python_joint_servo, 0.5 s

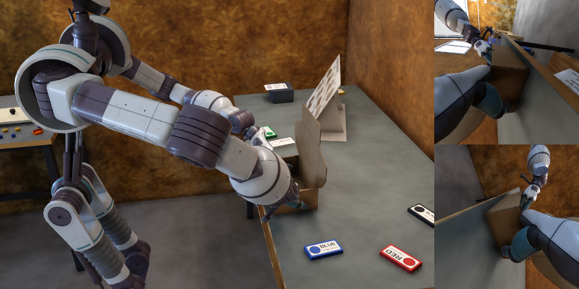R joints 105 39 -136 95 52 15 -24, 710 -93 35, 63 25 -73, -28 96 8, 3, tips 22 49 152, 30 73 153, 6 72 155. L joints 39 50 -51 107 51 -22 -58, 682 141 40, 76 -5 -65, -4 99 -11, 4, tips 21 -47 152, 30 -72 152, 6 -72 155. Torso joints 539. Base. Camera 487 -1345 946, -4 88 -47, 100 0 -7
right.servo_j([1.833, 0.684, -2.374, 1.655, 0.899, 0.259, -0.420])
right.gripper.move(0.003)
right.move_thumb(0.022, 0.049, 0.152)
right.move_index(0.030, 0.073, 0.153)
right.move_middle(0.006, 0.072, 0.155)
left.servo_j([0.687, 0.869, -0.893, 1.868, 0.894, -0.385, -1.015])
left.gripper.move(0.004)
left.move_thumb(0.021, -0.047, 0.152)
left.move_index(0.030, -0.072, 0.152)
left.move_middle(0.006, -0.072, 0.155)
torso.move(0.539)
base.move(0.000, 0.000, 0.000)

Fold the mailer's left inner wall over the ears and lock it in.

right.servo_j([1.813, 0.669, -2.353, 1.516, 0.736, 0.311, -0.215])
right.gripper.move(0.000)
right.move_thumb(0.023, 0.066, 0.145)
right.move_index(0.030, 0.064, 0.150)
right.move_middle(0.006, 0.062, 0.151)
left.servo_j([0.888, 0.789, -1.048, 1.688, 1.136, -0.350, -1.214])
left.gripper.move(0.000)
left.move_thumb(0.022, -0.062, 0.147)
left.move_index(0.030, -0.068, 0.151)
left.move_middle(0.006, -0.059, 0.149)
